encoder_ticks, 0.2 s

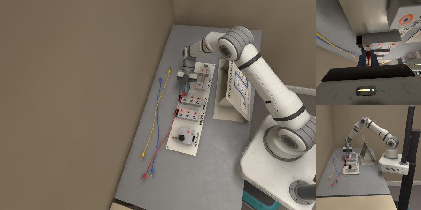R joints 15 56 87 37 72 -150, 591 -8 926, -26 66 -71, -93 -37 -1, 12. Torso joints 590. Base. Camera 229 406 1940, 39 -23 -89, -78 -60 -19
2215,2683,3033,2468,2868,345,12,590,0,0,2048

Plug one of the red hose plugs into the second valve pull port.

2215,2685,3034,2467,2863,344,0,590,0,0,2048
